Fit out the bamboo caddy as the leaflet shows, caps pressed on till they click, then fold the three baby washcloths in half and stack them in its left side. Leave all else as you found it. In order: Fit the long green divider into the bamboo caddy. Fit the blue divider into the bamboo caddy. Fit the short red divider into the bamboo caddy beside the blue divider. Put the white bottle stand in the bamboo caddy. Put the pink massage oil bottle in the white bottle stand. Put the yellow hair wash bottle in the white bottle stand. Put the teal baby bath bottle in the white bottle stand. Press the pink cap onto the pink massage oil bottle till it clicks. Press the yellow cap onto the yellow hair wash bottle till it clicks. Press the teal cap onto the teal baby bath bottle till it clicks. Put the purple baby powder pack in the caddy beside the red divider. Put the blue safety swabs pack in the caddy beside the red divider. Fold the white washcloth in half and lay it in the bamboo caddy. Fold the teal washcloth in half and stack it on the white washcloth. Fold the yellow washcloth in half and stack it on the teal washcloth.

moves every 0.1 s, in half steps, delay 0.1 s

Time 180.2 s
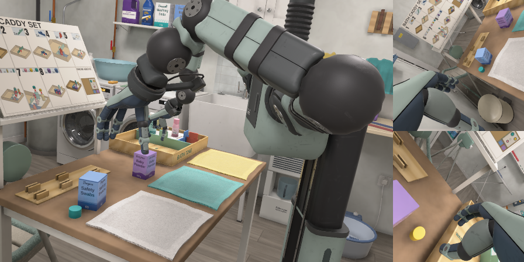C515 R470593558500600500408500539046t512510604i520569605m505569605r492534555e500477538 L471551403500600500578500437080t513510603i518411604m503411605r489410602e542512349

R495512481
R496508486
R500504493
hold
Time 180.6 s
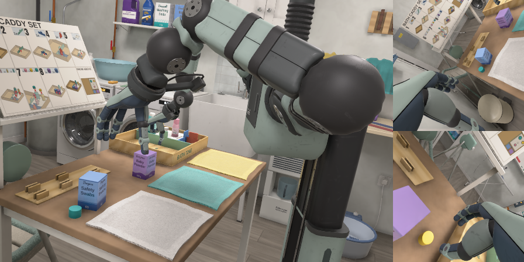C515 R468596554500600501408500538046t512510604i520569605m505569605r492534555e496479533 L471551403500600500578500437080t513510603i518411604m503411605r489410602e542512349

hold
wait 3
R502498504
R501498505
hold
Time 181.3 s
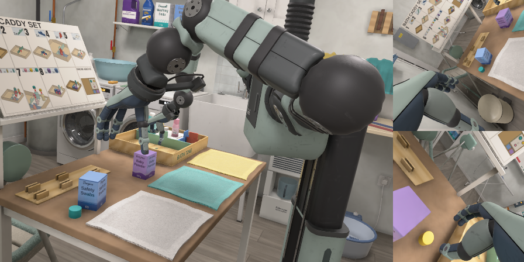C515 R468596554500600501408500538046t512510604i520569605m505569605r492534555e496479532 L471551403500600500578501437080t513510603i518411604m503411605r489410602e542512349

hold
hold
R502506501500498500500
R503512499
R501518498
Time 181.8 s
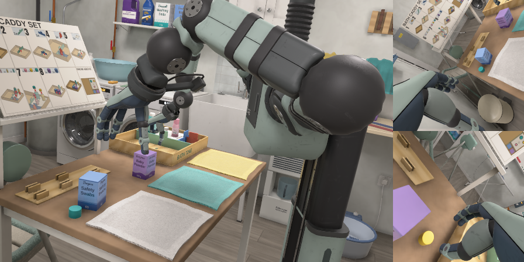C515 R468596554500600500407500537046t512510604i520569605m505569605r492534555e496480533 L471551403500600500578501437080t513510603i518411604m503411605r489410602e542512349

R500524500
R501528498499500502500
R502530497
R501530498
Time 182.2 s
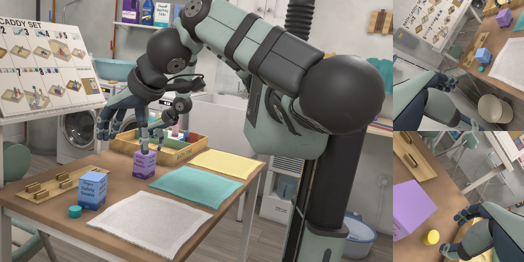C515 R468602553500600500407500537046t512510604i520569605m505569605r492534555e493485533 L471551403500600500578500437080t513510603i518411604m503411605r489410602e542512349

R500530500t500501500i500499500m500499500
R502530501
R502530501498498499500
R502530501
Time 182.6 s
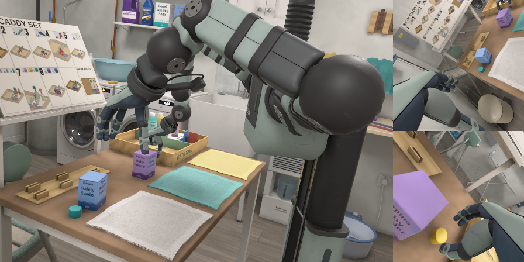C515 R468609553500600500407500537045t512511604i520568605m505568605r492534555e489491534 L471551403500600500578501437080t513510603i518411604m503411605r489410602e542512349

R503530502500500500500t500501500
R502528501i500499500
R502524501
R502520501
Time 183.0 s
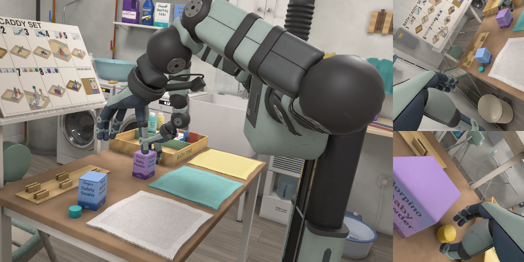C515 R468615553500600500407500537044t513511604i520568605m505568605r492534555e486498535 L471551403500600500578501437080t513510603i518411604m503411605r489410602e542512349

R502516501
hold
hold
hold
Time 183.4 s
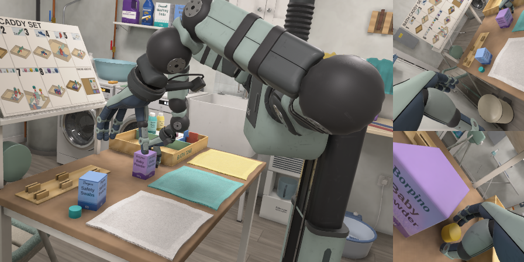C515 R468618553500600500407500537044t513511604i520567605m505568605r492534555e484501535 L471551403500600500578501437080t513510603i518411604m503411605r489410602e542512349

Rt500503500i500497500m500496500
Rt500505500i500495500m500495500
Ri500495500m500495500
Rt500504500i500495500m500495500
Rt500504500i500495500m500495500
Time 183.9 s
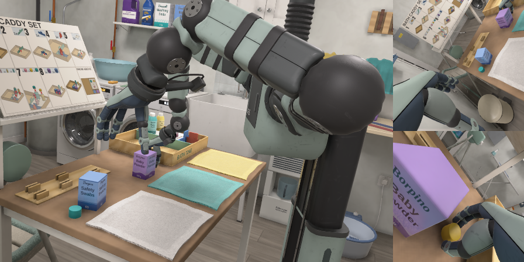C515 R468618553500600500407500537035t513516604i520562605m505563605r492534555e484501535 L471551403500600500578501437080t513510603i518411604m503411605r489410602e542512349

Rt500504500i500495500m500495500
Rt500504500i500495500m500495500
Rt500504500i500495500m500495500
Rt500499500i500499500m500494500
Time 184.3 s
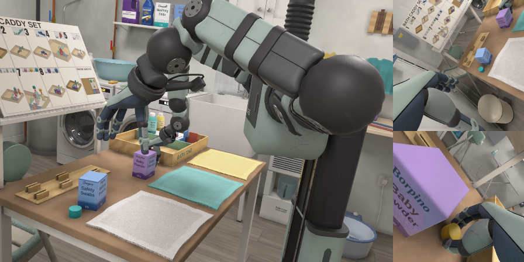C515 R468618553500600500407500537026t513519605i520557606m505557606r492534555e484501535 L471551403500600500578500437080t513510603i518411604m503411605r489410602e542512349

Rt500506499i500497499m500497499
Rt501517496i499493498m500494497r500500498
Rt502522493i499491497m500493496
Rt502520494m500492496r500500497
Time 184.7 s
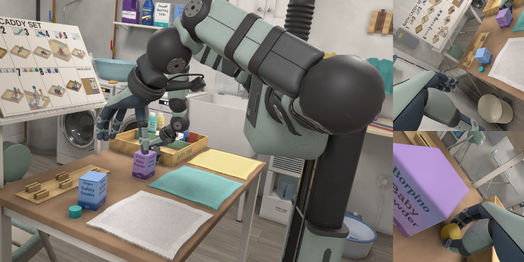C515 R468618553500600500407500537023t513520604i520556605m505555605r492534554e484501535 L471551403500600500578500437080t513510603i518411604m503411605r489410602e542512349

Rt502520494i499489497m500491496
Rr500500498
Ri498488497r500500498
hold
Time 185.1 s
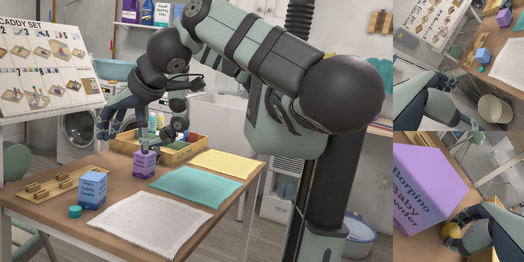C515 R468618553500600500407500537022t513521604i521556605m505555605r492534552e484501535 L471551403500600500578500437080t513510603i518411604m503411605r489410602e542512349

R502494501r500500498
R502486501
R502476501m500491497r500500498
R502466501
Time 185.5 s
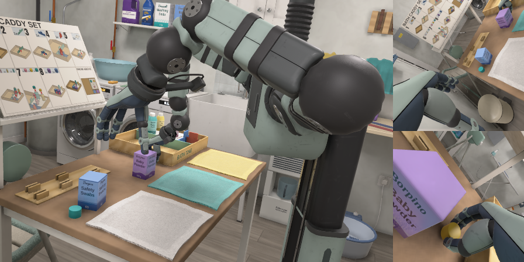C515 R468616553500600500407500537022t513521604i520556606m505555605r492534549e485500535 L471551403500600500578500437080t513510603i518411604m503411605r489410602e542512349

R502460504
R502454504r500501499
R502452504
R502452501
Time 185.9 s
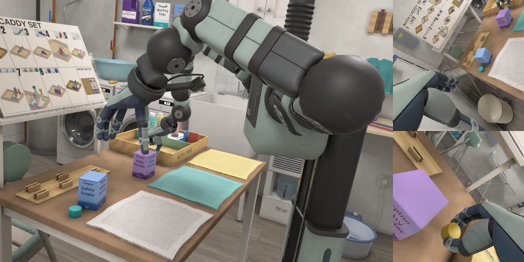C515 R468607553500600500407500537022t513521604i520556606m505555605r492535548e489491535 L471551403500600500578500437080t513510603i518411604m503411605r489410602e542512349

R501452503
R501452503r500501499
R501452503
R502450504500502500500
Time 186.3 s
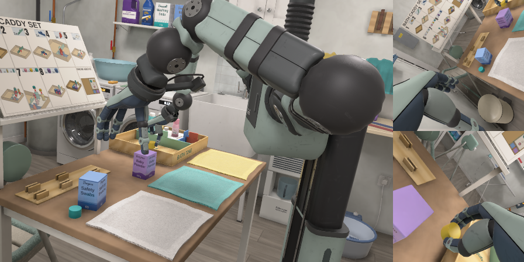C515 R468596553500600500407500537022t513521604i520556606m505555605r492536547e495481534 L471551403500600500578500437080t513510603i518411604m503411605r489410602e542512349

R502452513
R502454524500502500500
R500460539500504500500
R496468554500506500500
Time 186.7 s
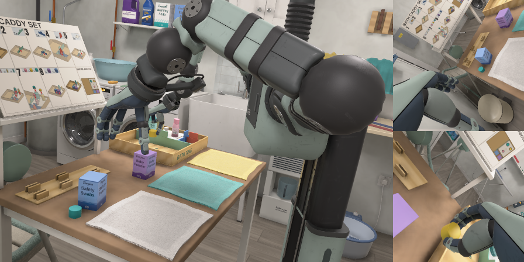C515 R468586557500600500408500538022t513521604i520556606m505555605r492536547e503472534 L471551403500600500578501437080t513510603i518411604m503411605r489410602e542512349

R496472562500506500500
R497474563500506500500
R498474562500506500500
R498474562500506500500
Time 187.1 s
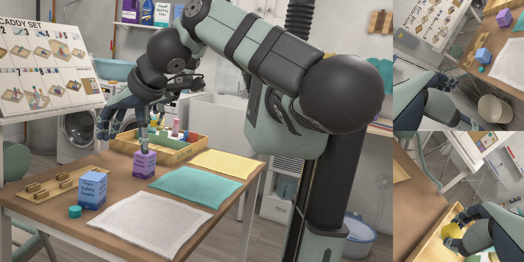C515 R466580570500600500409500542022t513521604i520556606m505555605r492536547e509468541 L471551403500600500578500437080t513510603i518411604m503411605r489410602e542512349

R498476562500506500500
R498480562502506501500
R500484567502508501500
R501490573500508500500
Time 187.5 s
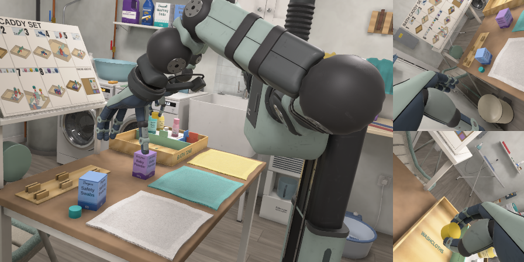C515 R466576583500600500412500547022t513521604i520556606m505555605r492536547e514467548 L471551403500600500578501437080t513510603i518411604m503411605r489410602e542512349

R500496574500508500500
R500498574500508500500
R502498575500508500500
R503498574500506500500
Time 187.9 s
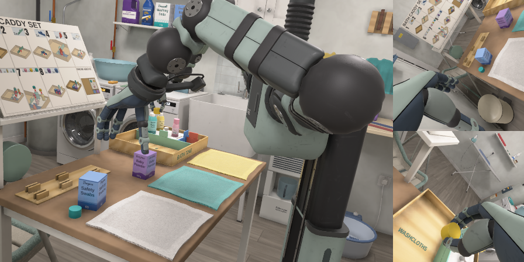C515 R465575599500600500415500552022t513521604i520556606m505555605r492536547e515470556 L471551403500600500578500437080t513510603i518411604m503411605r489410602e542512349

R503500574502506501500t503520494i498488496
R503500574501508503500
R501498573499508502500
R500498574500508500500
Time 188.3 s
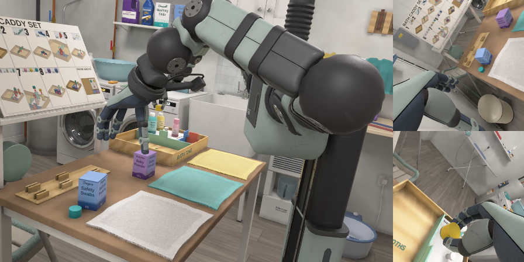C515 R465575616499600500417500556022t513521604i520556605m505555605r492536547e516475565 L471551403500600500578500437080t513510603i518411604m503411605r489410602e542512349

R500498574502508501500
R501498573502508501500
R501498573500506500500
R503498574500506500500
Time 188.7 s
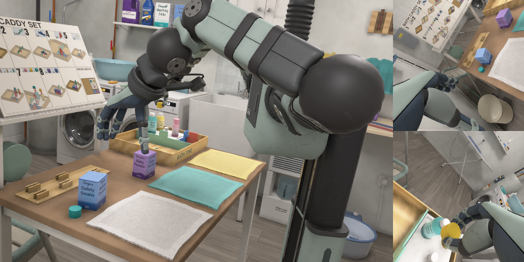C515 R465575632500600500421500561022t513521604i520556605m505555605r492536547e516481573 L471551403500600500578500437080t513510603i518411604m503411605r489410602e542512349

R502500571500508500500
R501502568502508501500
R500504558502506501500
R500506539
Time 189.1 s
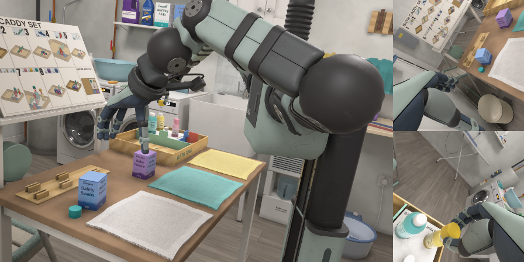C515 R465576648500600500424500565022t513521604i520556605m505555605r492536547e517490581 L471551403500600500578500437080t513510603i518411604m503411605r489410602e542512349

R501508526500502500500
R500510519
R501514514502502501500
R503518511
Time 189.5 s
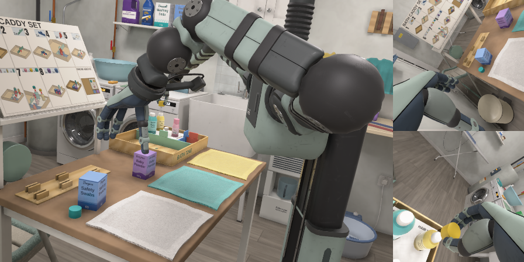C515 R464578654500600500425500566022t513521604i520556605m505555605r492536547e518497585 L471551403500600500578500437080t513510603i518411604m503411605r489410602e542512349

R501518505
R502516501
R503516499
R503514499
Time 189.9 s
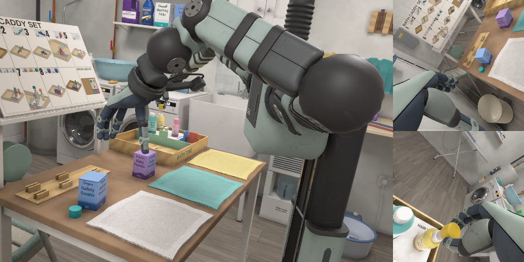C515 R464583655500600500425500567022t513521604i520556605m505555605r492536547e517501586 L471551403500600500578500437080t513510603i518411604m503411605r489410602e542512349

R501512498
R501510498
hold
R503500499
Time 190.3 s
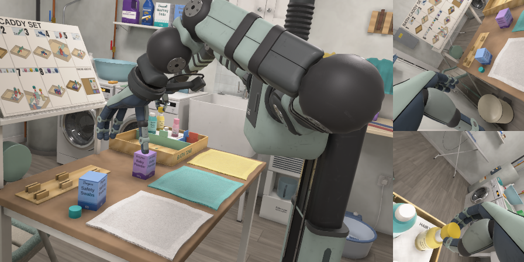C515 R464585655500600500425500567022t513521604i520556605m505555605r492536547e517503587 L471551403500600500578500437080t513510603i518411604m503411605r489410602e542512349

hold
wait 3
R502498497
R501496494
hold
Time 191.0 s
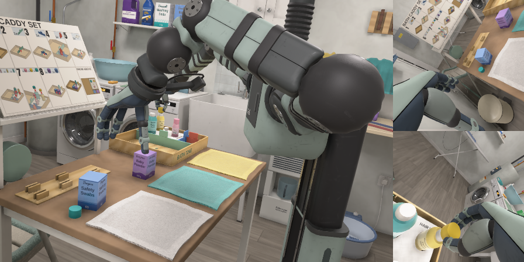C515 R464586655500600500425500567022t513521604i520556605m505555605r492536547e517503587 L471551403500600500578500437080t513510603i518411604m503411605r489410602e542512349

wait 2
R504498498
R504500498497500501500
R504502498
R505504499
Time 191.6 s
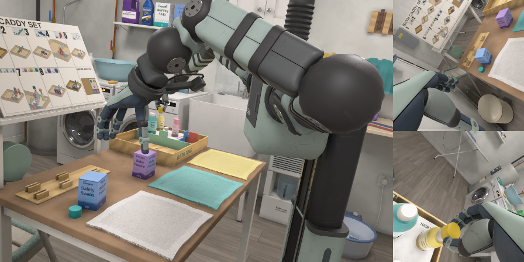C515 R464586655500600500425500567022t513521604i520556605m505555605r492536547e517503587 L471551403500600500578500437080t513510603i518411604m503411605r489410602e542512349

R504504498499500502500t501520494m499492497
R502504497
R501504498
R503504499
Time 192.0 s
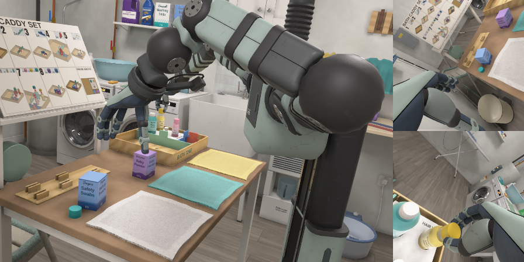C515 R465587654499600499425500567022t513521604i520556605m505555605r492536547e517504588 L471551403500600500578500437080t513510603i518411604m503411605r489410602e542512349

R503506499
R503506499
R503506499
R502504497
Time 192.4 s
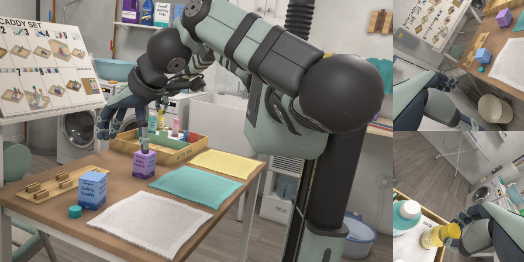C515 R465589655499600499425500567022t513521604i520556605m504555605r492536547e517505588 L471551403500600500578500437080t513510603i518411604m503411605r489410602e542512349

R502504497
R503504499
R503504499
R504504498
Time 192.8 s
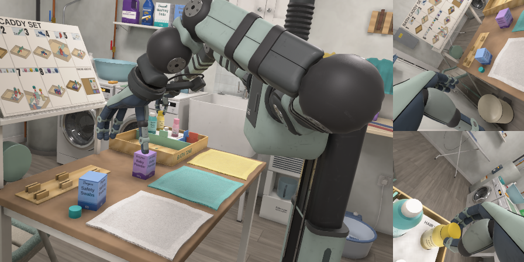C515 R465590655499600499425500567022t513521604i520556605m504555605r492536547e517506588 L471551403500600500578500437080t513510603i518411604m503411605r489410602e542512349

Rt502522493i499487496m500491497
R503504499t503525491i498486495m500490496
Rt503528490i498484495m500489496
hold
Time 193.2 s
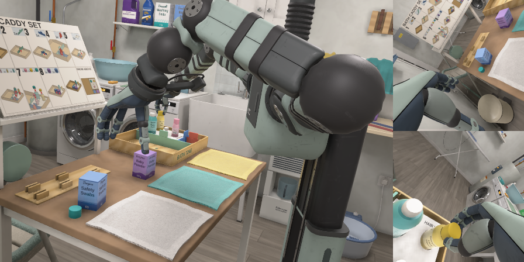C515 R465590655499600499425500567021t512521604i520555605m504554605r492536547e517506588 L471551403500600500578500437080t513510603i518411604m503411605r489410602e542512349

hold
R503506499
R503512499
R503516499
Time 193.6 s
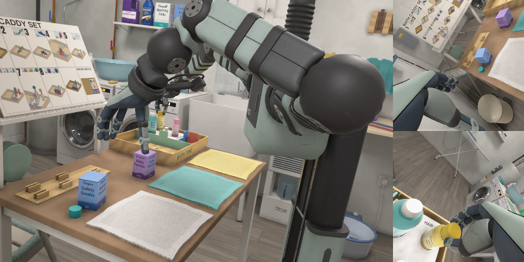C515 R465590655499600499425500567021t512522604i521555605m504554605r492536547e517506588 L471551403500600500578501437080t513510603i518411604m503411605r489410602e542512349

R505516499
R504516500
R504518500
R505520499
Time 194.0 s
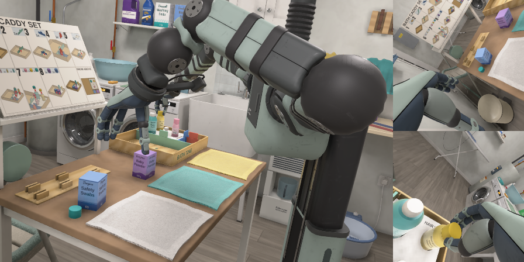C515 R464591654498600500425499567021t512522604i521555605m504554605r492536547e517507588 L471551403500600500578501437080t513510603i518411604m503411605r489410602e542512349

hold
R504520500
R504522500t505527490i497484494
hold
Rt504527489i497486495m500488494
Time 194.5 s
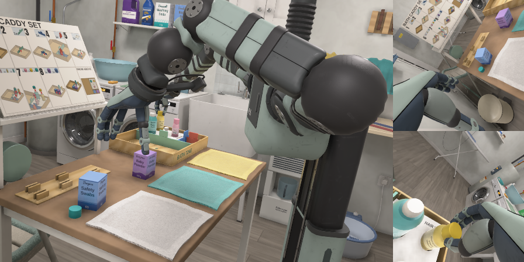C515 R464591654498600500425499567020t511521604i521555605m504554605r492536547e517507588 L471551403500600500578501437080t513510603i518411604m503411605r489410602e542512349

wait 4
R507514500
R507508500
R505502499
R505498499
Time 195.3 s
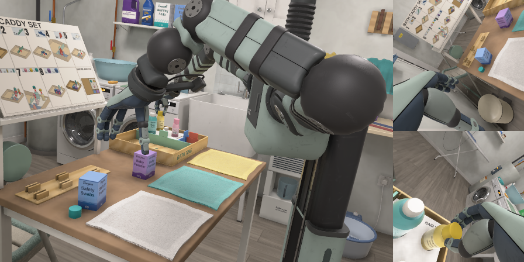C515 R464591654498600499425499567021t511521604i520555605m504554604r492536547e517507588 L471551403500600500578501437080t513510603i518411604m503411605r489410602e542512349

R505492499
R505490499
R503490499t504520494i499490497m501492497
hold
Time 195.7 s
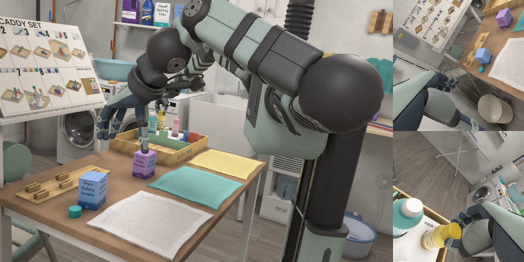C515 R465590655499600499425500567021t511521604i520555605m504554604r492536547e517506588 L471551403500600500578500437080t513510603i518411604m503411605r489410602e542512349

hold
Rt502520494
hold
R502498497
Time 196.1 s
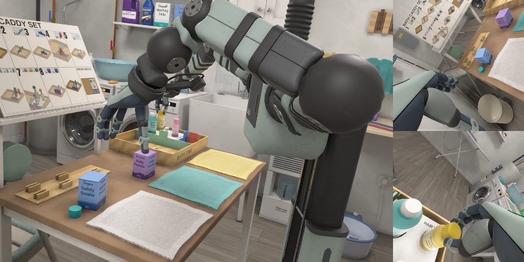C515 R465590655499600499425500567021t512521604i521555605m506554604r492536547e517505588 L471551403500600500578500437080t513510603i518411604m503411605r489410602e542512349

R502500497
hold
R503500499t502515496i498493498m499494498
Rt501505499i499497499m500498499
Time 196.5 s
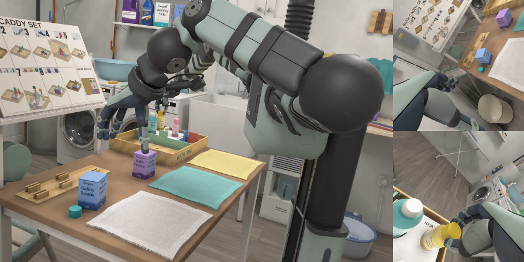C515 R465590654499600499425500567021t512521604i521555605m506554604r492536547e517506588 L471551403500600500578500437080t513510603i518411604m503411605r489410602e542512349

Rt500499500i500501500m501500500
Rm501501500
Ri500501500m500501500
Rt500500499i500501500
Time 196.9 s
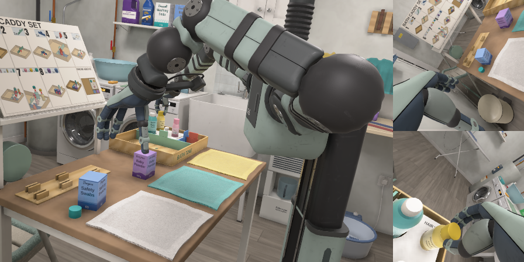C515 R465590655499600499425500567025t512518604i521556605m506555605r492536547e517506588 L471551403500600500578500437080t513510603i518411604m503411605r489410602e542512349

Rt500498500i500503500m500503500
Rt500494500i500507500m500508500r500499502
Rt501492500i500509500m500510500r500498505
Rt501494500i499508500m500508500r500498505
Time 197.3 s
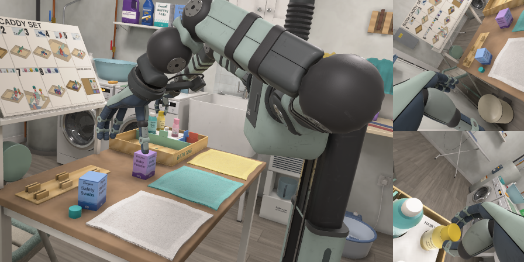C515 R465590655499600499425500567034t511515604i521562605m506561605r492535548e517506588 L471551403500600500578500437080t513510603i518411604m503411605r489410602e542512349

Ri499504500r500499505
Rr500500504
hold
Rr500500502
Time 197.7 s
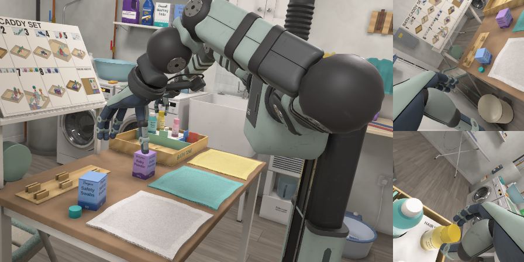C515 R465590655499600499425500567044t512511604i520567605m506567605r492534554e517506588 L471551403500600500578500437080t513510603i518411604m503411605r489410602e542512349

hold
hold
R503488499
R503478499i500501500m499501500
R502470497501500498500
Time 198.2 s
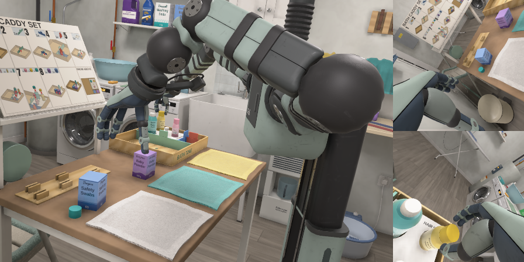C515 R465589655499600499425500567044t512510604i520567605m506567605r492534555e517505588 L471551403500600500578500437080t513510603i518411604m503411605r489410602e542512349

R500464496m500501500
R501460491501502498500
R502460480503500499500
R500464456503496499500
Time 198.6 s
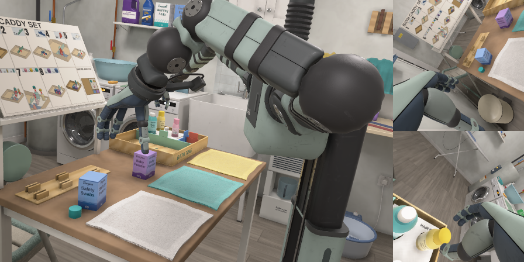C515 R465582653500600499426500567045t512510604i520568605m506568605r492534555e517500586 L471551403500600500578500437080t513510603i518411604m503411605r489410602e542512349

R499472434501492498500
R499480423501490498500
R500486418501488498500
R500490418501488498500
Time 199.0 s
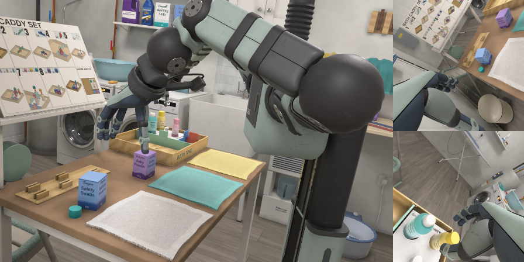C515 R464576639501600501422500562045t512510604i520568605m506568605r492534555e516488578 L471551403500600500578500437080t513510603i518411604m503411605r489410602e542512349

R498490417500490500500
R498490417500490500500
R500490418501490498500
R499490420501490498500
